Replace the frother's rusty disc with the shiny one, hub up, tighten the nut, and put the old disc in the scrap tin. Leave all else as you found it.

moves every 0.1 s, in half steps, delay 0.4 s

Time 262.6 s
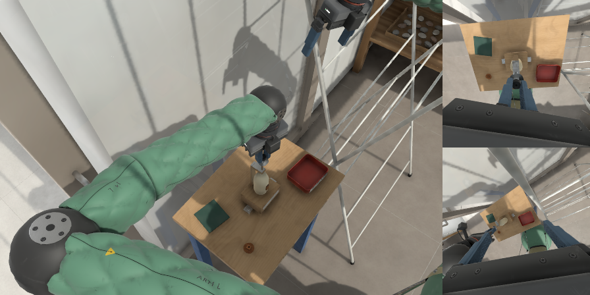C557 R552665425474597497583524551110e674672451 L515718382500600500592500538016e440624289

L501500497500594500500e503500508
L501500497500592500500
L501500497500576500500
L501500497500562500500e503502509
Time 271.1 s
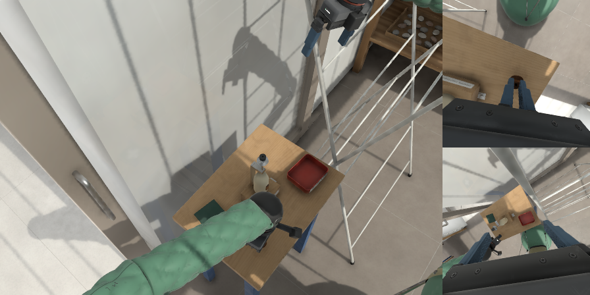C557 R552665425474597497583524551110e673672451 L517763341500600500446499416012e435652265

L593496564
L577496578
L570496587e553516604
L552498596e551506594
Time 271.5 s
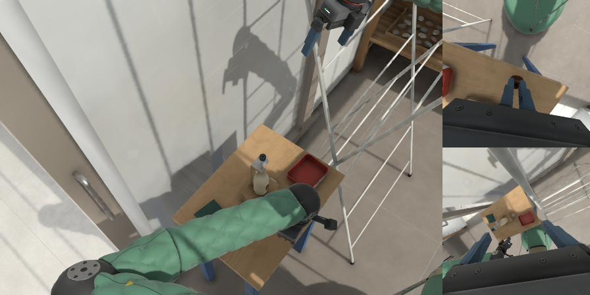C557 R552665425474597497583524551110e673672451 L540763348500600499446499416012e442660287

L533496603
L512494610
L497494610
L489496604
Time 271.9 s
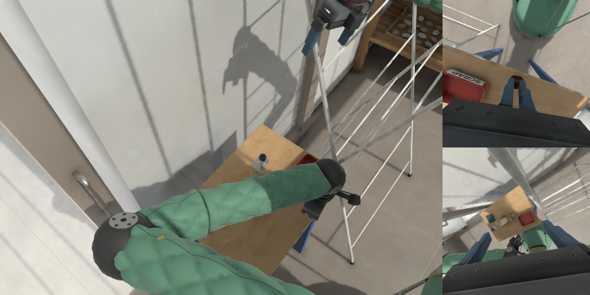C557 R552665426474597496583524551110e673672451 L554763366500600499446499416012e452664308

L486496592
L488496566
L492496541
L497496516
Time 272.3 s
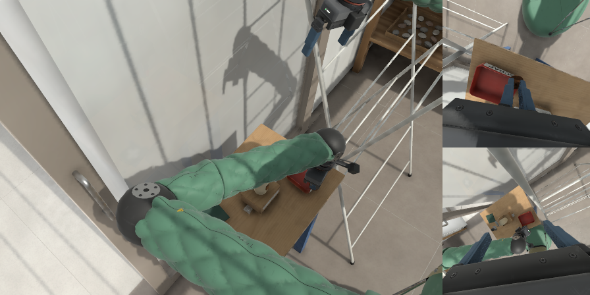C557 R552665425474597497583524551110e673672451 L555762389500600499446499416012e459663320

hold
hold
hold
hold
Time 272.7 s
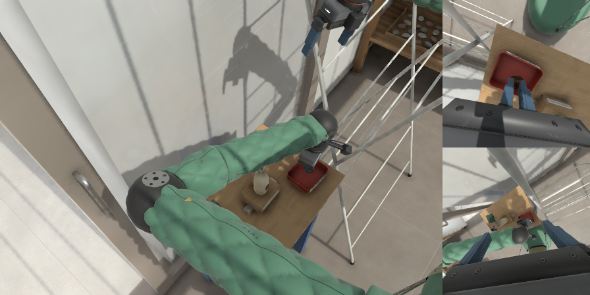C557 R552665426474597497583524551110e673672451 L553762399500600499446499416012e462663324

L499510498
L499522498
L499540498e510524505
L499548498
L497540499
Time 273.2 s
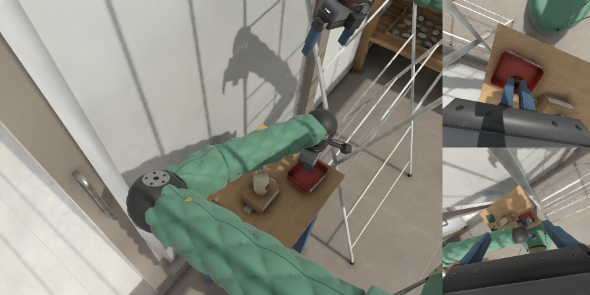C557 R552665425474597497583524551110e673672451 L553763399500600499446499416012e462663324

L499528496
L499512496
L501504496500500500516
hold
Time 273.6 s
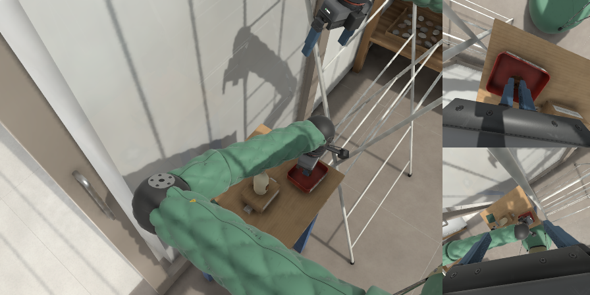C557 R552665426474597497583524551110e673672451 L553772399500600499446499416012e464668325

hold
hold
L499498498
hold
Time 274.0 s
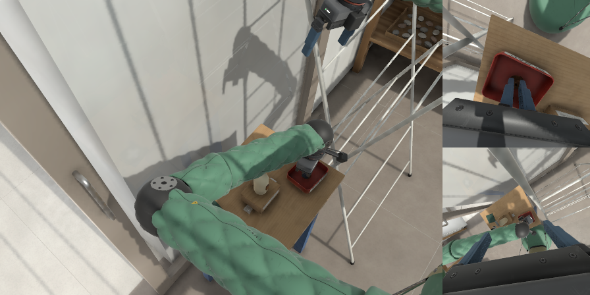C557 R552665425474597497583524551110e673672451 L553774399500600499446499416022e464669324

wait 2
L499486498
L499472498
L499446498
L501424497
L501406497e489448504
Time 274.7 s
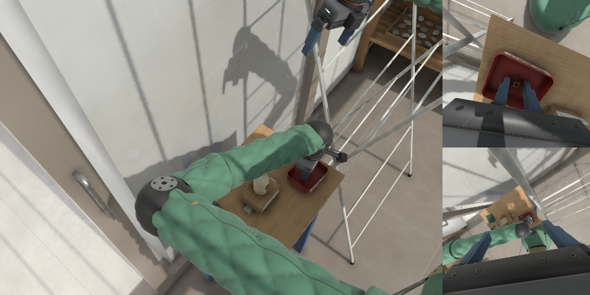C557 R552665425474597497583524551110e673672451 L553774399500600499446499416028e464669324

L501396497500500500540e489444504
L502400499500500500540e488446502
L501414497500500500540
L499434498500500500540
